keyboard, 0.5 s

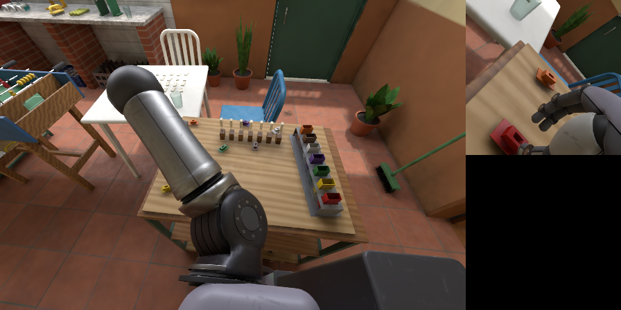R -231 575 557, 1 100 0, 24 0 97, 25, tips 13 20 104, 19 58 105, 5 59 105, -8 34 55. Base. Head -85 52. Camera 1419, 0 79 61, 100 0 0

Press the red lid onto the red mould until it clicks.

> f1 s1
